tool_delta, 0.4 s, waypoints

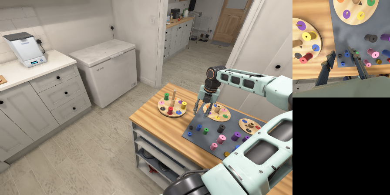R 335 591 539, 0 100 0, 89 0 -47, 49. Base. Camera 1582, 0 65 76, 100 0 0

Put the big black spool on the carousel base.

R506643521499499500500 B500500500
